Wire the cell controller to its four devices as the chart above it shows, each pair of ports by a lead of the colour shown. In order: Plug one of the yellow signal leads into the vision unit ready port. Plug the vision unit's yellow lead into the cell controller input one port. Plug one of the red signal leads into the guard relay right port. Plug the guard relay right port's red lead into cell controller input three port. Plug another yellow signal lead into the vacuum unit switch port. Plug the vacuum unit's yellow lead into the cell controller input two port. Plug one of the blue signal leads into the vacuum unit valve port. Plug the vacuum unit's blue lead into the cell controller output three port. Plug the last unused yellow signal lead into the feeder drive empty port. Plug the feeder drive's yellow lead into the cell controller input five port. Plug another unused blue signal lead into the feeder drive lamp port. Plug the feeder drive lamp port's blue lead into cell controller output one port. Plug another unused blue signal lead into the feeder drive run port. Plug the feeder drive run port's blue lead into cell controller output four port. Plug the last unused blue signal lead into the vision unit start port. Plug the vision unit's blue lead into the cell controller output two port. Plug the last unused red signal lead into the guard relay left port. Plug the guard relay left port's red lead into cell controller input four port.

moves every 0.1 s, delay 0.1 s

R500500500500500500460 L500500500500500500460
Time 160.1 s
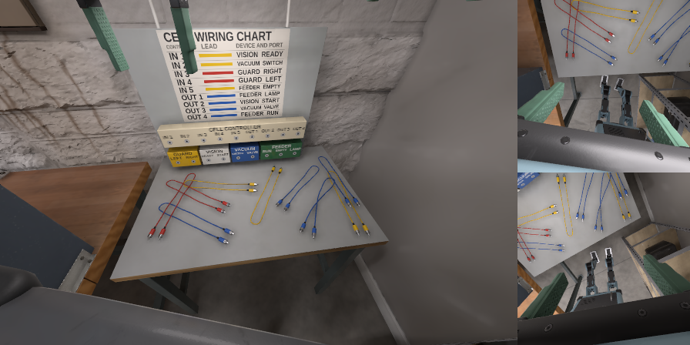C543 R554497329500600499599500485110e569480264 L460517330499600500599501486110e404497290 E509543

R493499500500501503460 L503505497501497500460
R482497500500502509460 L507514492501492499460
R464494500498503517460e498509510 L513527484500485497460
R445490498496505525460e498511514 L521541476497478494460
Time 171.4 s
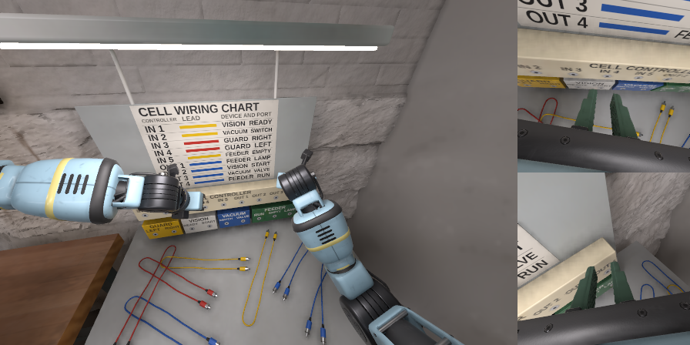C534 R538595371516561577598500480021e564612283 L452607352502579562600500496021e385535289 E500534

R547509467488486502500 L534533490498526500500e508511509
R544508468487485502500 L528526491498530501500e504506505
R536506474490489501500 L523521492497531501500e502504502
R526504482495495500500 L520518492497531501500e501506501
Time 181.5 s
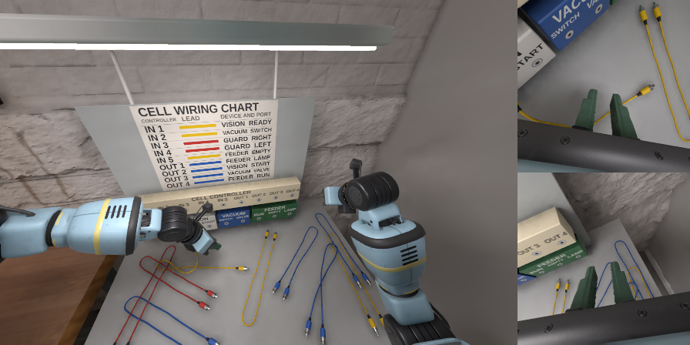C534 R560599356500574567600500500021e582616274 L465640340535590527561500421021e386557291 E500534

L523499487500531501500e515495512
L525500485500530501500e517498513
L530507483500530501500e522506514
L531515482500528501500e526513515
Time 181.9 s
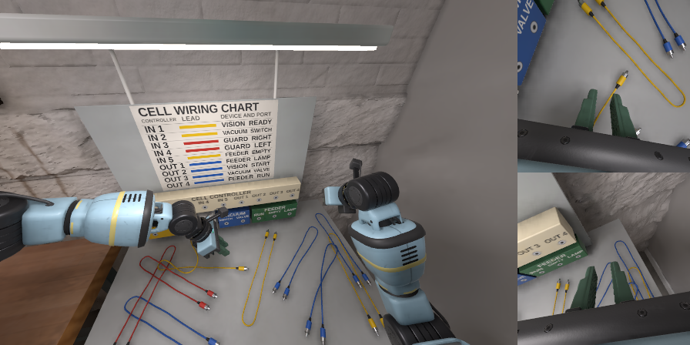C534 R560598356500574567600500500021e582616274 L476640334542590509520500402021e393557296 E500534

L522521488500519500500e521515510
L509523494500510500500
L501515499
hold
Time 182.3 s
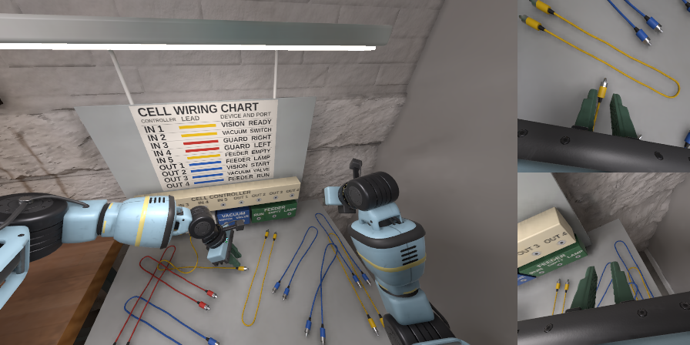C534 R560598356500574567600500500021e582616274 L483648330542591498495500400021e400563299 E500534

hold
hold
L504512500500501500500
L508523500500502500500
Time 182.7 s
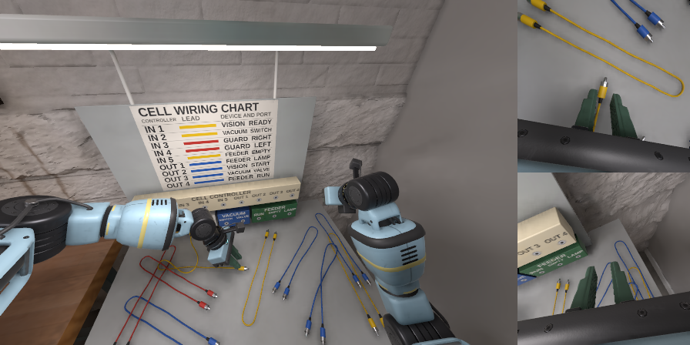C534 R560598356500574567600500500021e582616274 L484651330542591498495500400021e401564299 E500534

L507524499
L503516500
L500509500
hold
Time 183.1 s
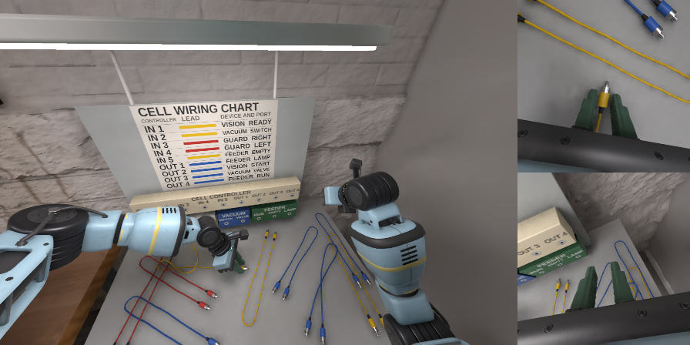C534 R560599356500574567600500500021e582616274 L486658330542591497494500400021e404570300 E500534

hold
L501500500500500500479
hold
L500500500
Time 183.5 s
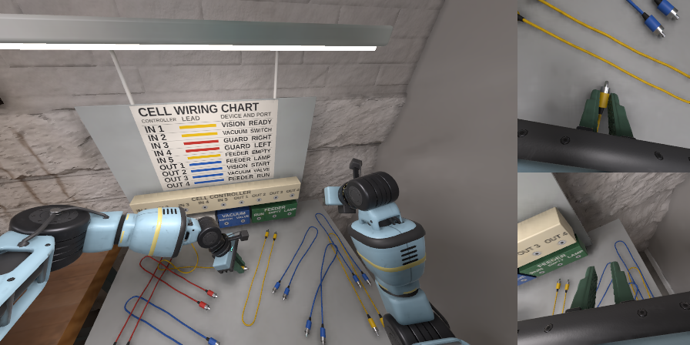C534 R560599356500574567600500500021e582616274 L486659330542591497494500400013e404570300 E500534

hold
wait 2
L500490500
L500477500500499500500e495483502
L500458501500495500500e490471501
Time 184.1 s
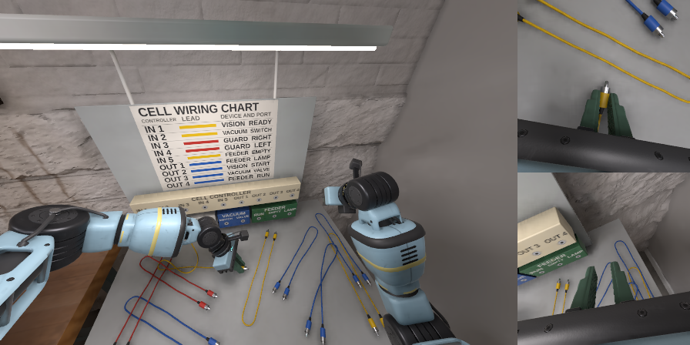C534 R560599356500574567600500500021e582616274 L486656330542591497494500400013e403566300 E500534

L499446501499490500500e486465499
L500439501500485500500
L498441501500481500500
L491445502499477500500
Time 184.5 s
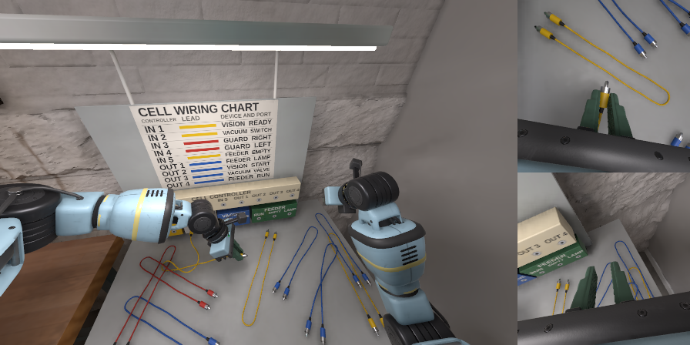C534 R560599356500574567600500500021e582616274 L486632330542590505512501401013e396551298 E500534

L481454504499474500500
L469471505500472500500e475479482
L459486506500471500500e472487478
L455496506499470500500
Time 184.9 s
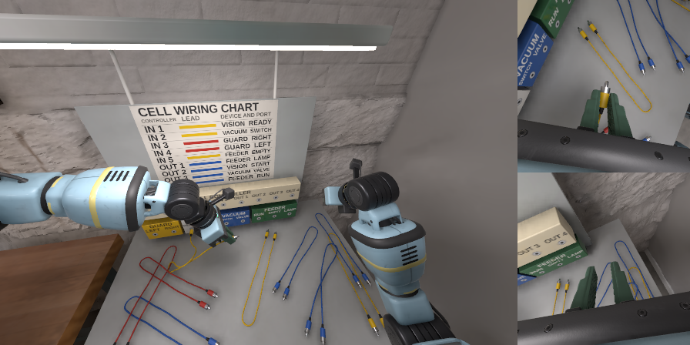C534 R560599356500574567600500500021e582616274 L476615332537590521549500413013e386542290 E500534

L455498507500470500500
L456501506500470500500
L456501505500470500500
L454500505500470500500
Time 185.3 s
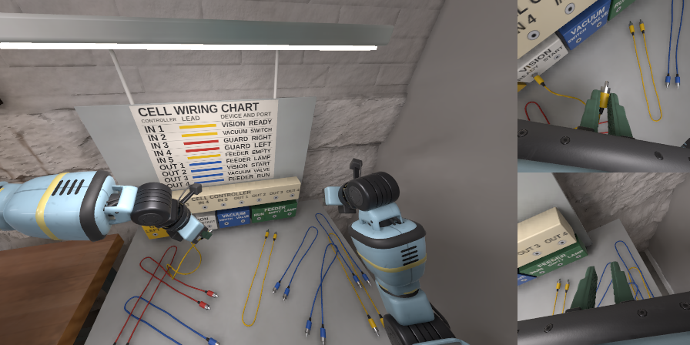C534 R560598356500574567600500500021e582616274 L456615334525590535582500443013e375543280 E500534

L452500505500471500500e483501478
L449500505500471500500e484500477
L445500505500472501500e484502476
L441501505500475501500e483504473
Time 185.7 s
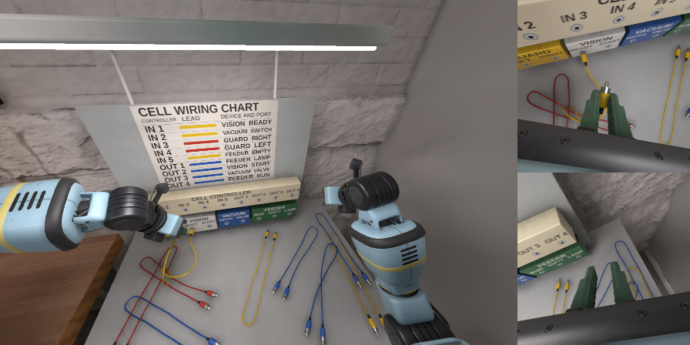C534 R560598356500574567600500500021e582616274 L435615337508590543599499484013e368544270 E500534

L439501506500479500500e484504472
L440503511500482500500
L445507515500486500500
L463511519500492500500
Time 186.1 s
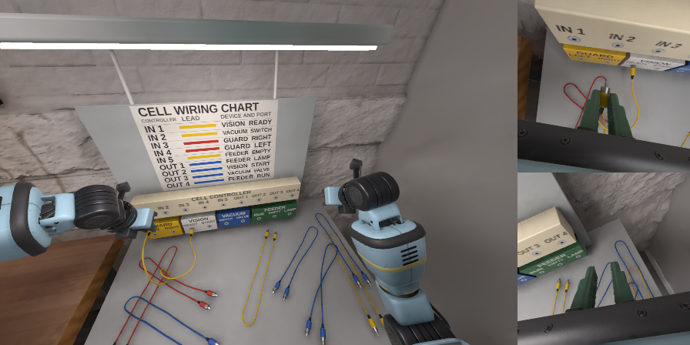C534 R560598356500574567600500500021e582616274 L409616340494590543599500514013e362546260 E500534

L482512519500497501500
L495508513501499501500
hold
L500500500500500500500
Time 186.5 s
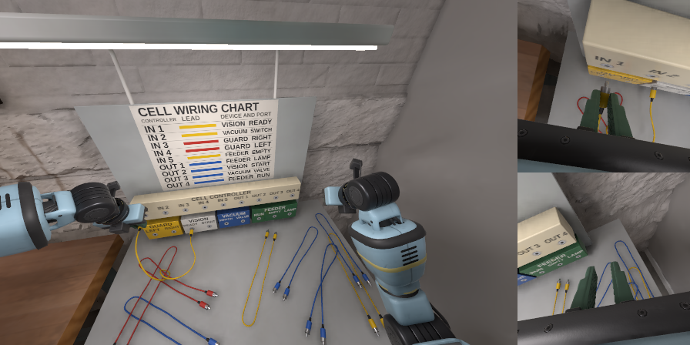C534 R560599356500574567600500500021e582616274 L401620346492590543598500519013e363547262 E500534

hold
hold
hold
hold
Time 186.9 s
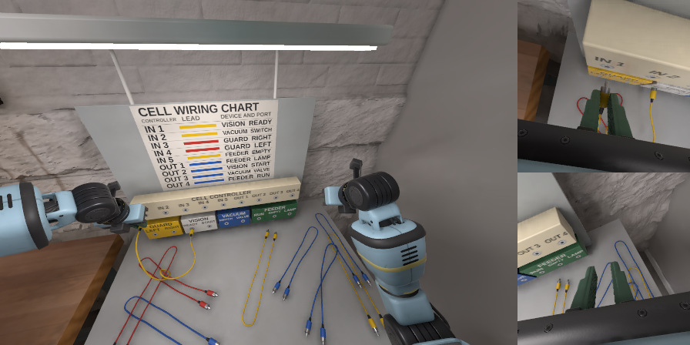C534 R560598356500574567600500500021e582616274 L401620346492590543598500519013e363547262 E500534

hold
hold
hold
hold
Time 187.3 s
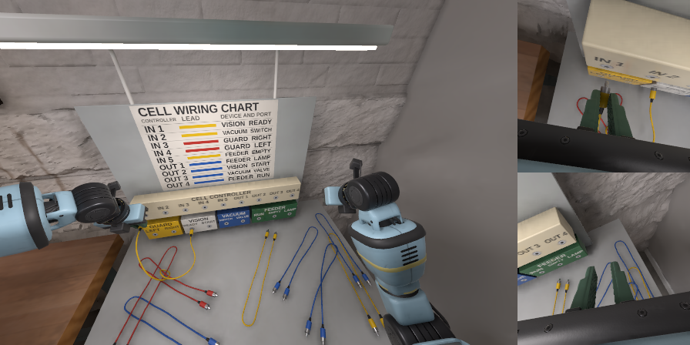C534 R560598356500574567600500500021e582616274 L401620346492590543598500519013e363547262 E500534

hold
hold
hold
L496500508
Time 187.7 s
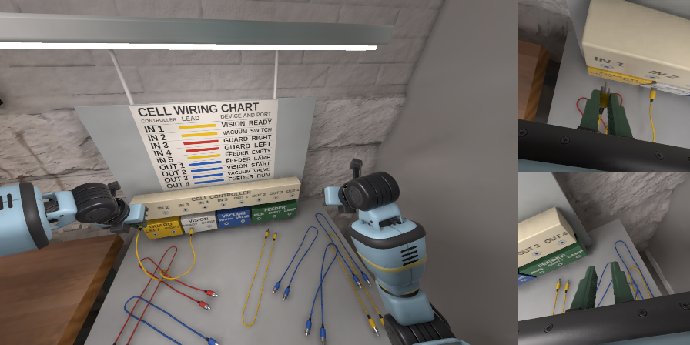C534 R560598356500574567600500500021e582616274 L401620346492590543598500519013e363547262 E500534

L493499515
L494499516
L497500513
L498500513501500500500
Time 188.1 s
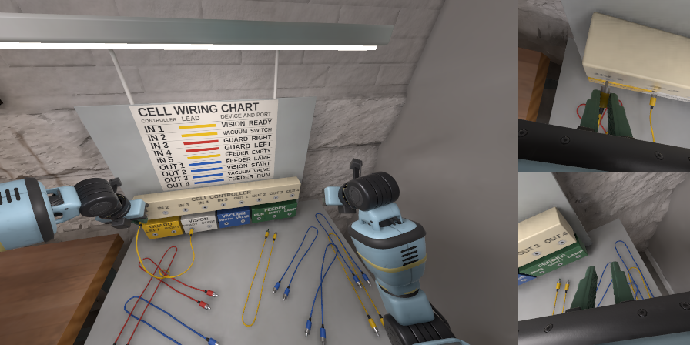C534 R560598356500574567600500500021e582616274 L399620351492590542598500519013e365547265 E500534

L498500514e505497509
L498500512
L499500509
hold
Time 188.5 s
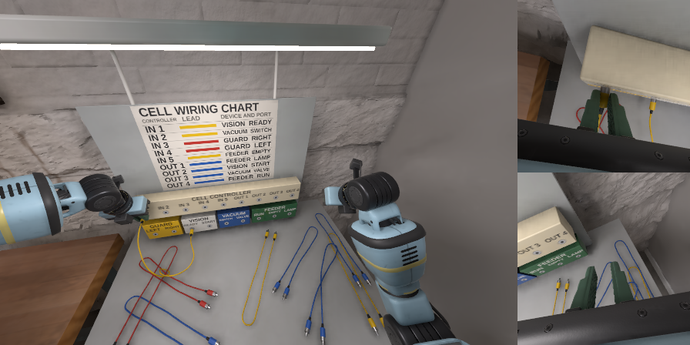C534 R560598356500574567600500500021e582616275 L398620354492591541598500519013e366546268 E500534

hold
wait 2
L500500505501500500514
L501499500500500500500
L504494488
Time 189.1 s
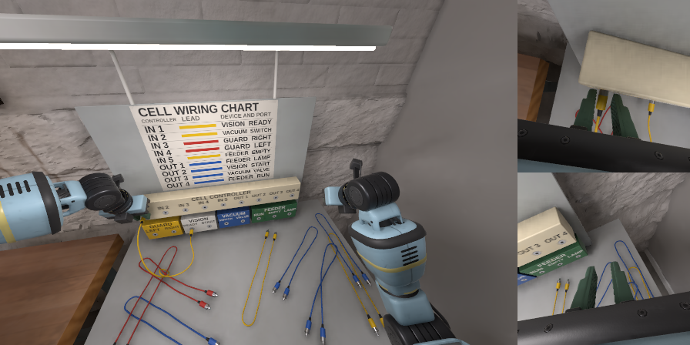C534 R560598356500574567600500500021e582616274 L399619353492591541598500519027e366546267 E500534

L510485479500502500500
L526492472501510500500
L540505470501518500500
L543514473500525500500e498502496
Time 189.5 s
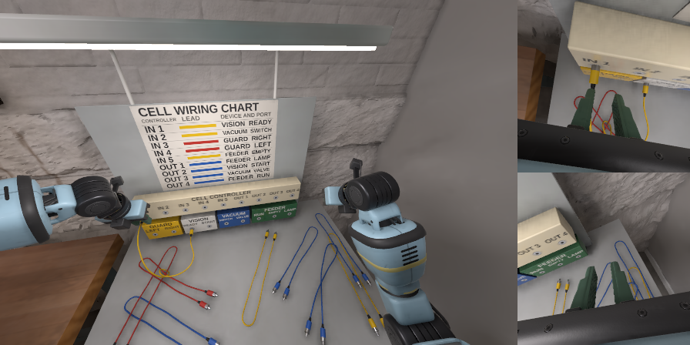C534 R560598356500574567600500500021e582616274 L409617343497591542600500505027e363546262 E500534

L539515478500529500494
L534513481500531500500
L529512483499531500500
L526511485499531499500
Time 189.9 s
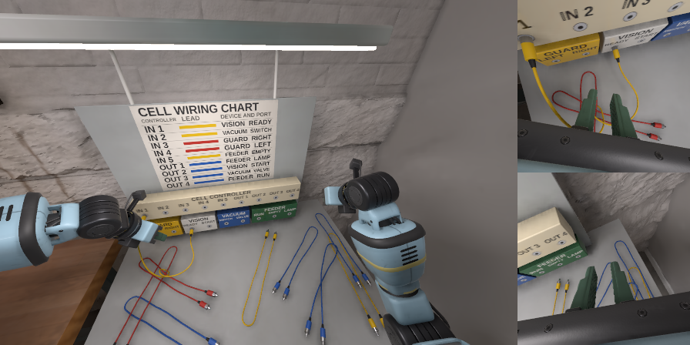C534 R560599356500574567600500500021e582616274 L424623334516591539592501461021e363548262 E500534

L524510486500531499500
L523510486500532500500e503499506
L523509486500532500500e505498510
L522508487500531499500e506499511
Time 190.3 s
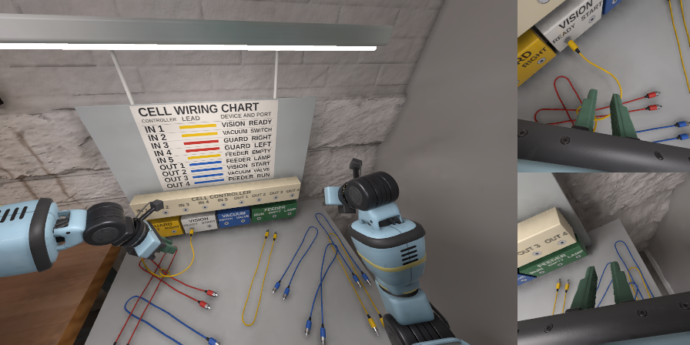C534 R560598356500574567600500500021e582616274 L435627329532591527565500424021e365548265 E500534

L522510485500531499500e507502513
L523509484501531500500
L524511483500532500500
L527511482500532500500
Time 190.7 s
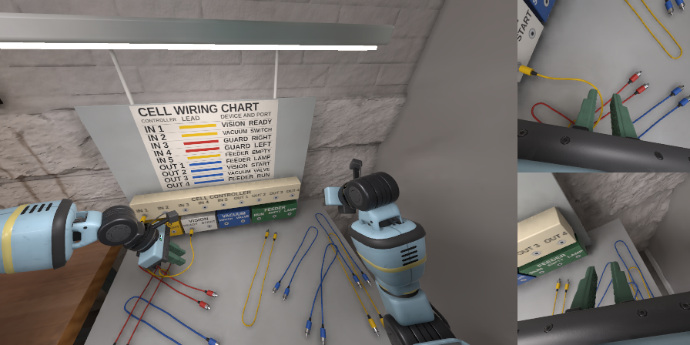C534 R560598356500574567600500500021e582616274 L445631321541591510523500403021e368549271 E500534

L530515480500531500500
L532523478500529500500e522510527
L532530478500526500500e525513528
L521531485500517500500e520515521
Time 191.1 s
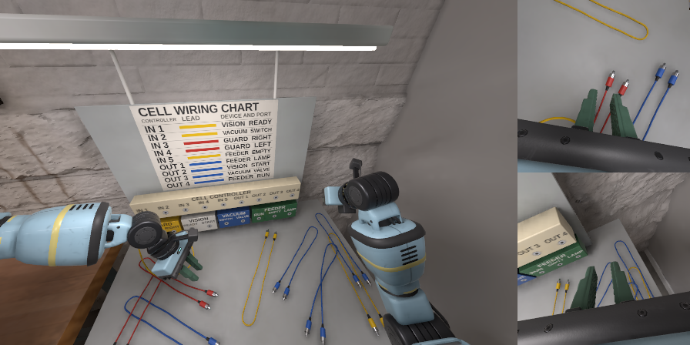C534 R560598356500574567600500500021e582616275 L458641313541591491480500402021e378554283 E500534

L508528493500508500500e512515511
L501516499e505509504
L500505500
L500501500500500500500
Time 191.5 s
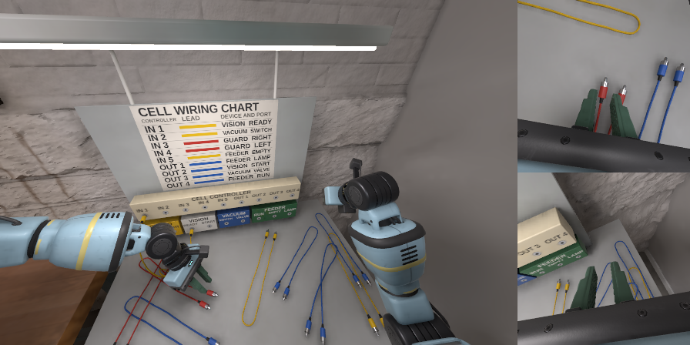C534 R560598356500574567600500500021e582616274 L460649311540591488473500404021e381558286 E500534

L500500500
hold
L500502500
L504513498
L508524497
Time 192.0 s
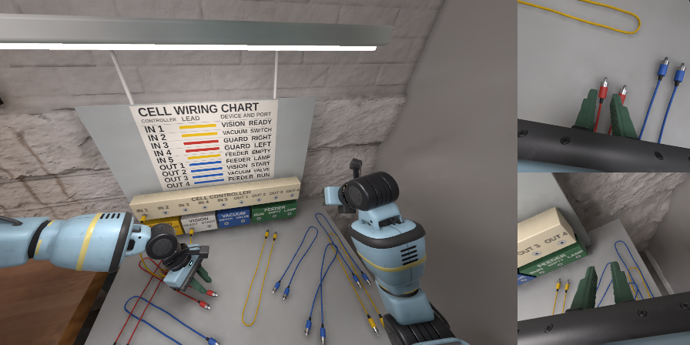C534 R560598356500574567600500500021e582616274 L461650311540591488473500404021e382559287 E500534

L507524498
L503517499
L501509500
L500503500
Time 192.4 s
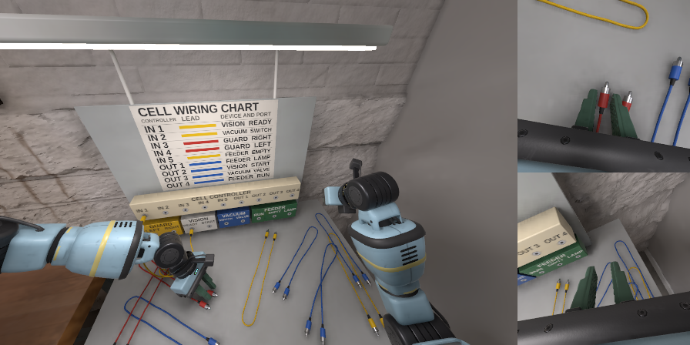C534 R560599356500574567600500500021e582616274 L463659310540591488473500404021e385564288 E500534

L500500500
L500500500500500500479
hold
hold
